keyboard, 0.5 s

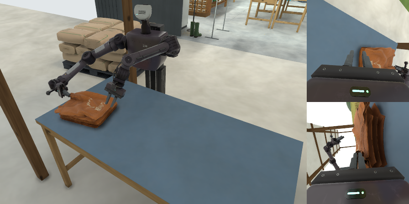R -650 871 1362, 77 9 -63, -7 100 6, 3. L -270 732 1047, -44 88 -16, -87 -37 33, 25. Base. Camera 962, -1 57 82, 100 1 0

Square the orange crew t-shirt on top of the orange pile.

R> d4 f8 w6 x2
